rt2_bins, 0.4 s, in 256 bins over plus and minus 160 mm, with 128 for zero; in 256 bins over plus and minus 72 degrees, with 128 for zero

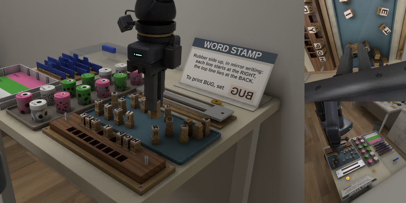R 360 -277 78, 0 0 -100, 98 -19 0, 12. Base. Camera -165 -457 333, 86 30 -41, 34 -94 1

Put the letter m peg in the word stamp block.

0 106 130 134 129 127 198 234 128 128 128
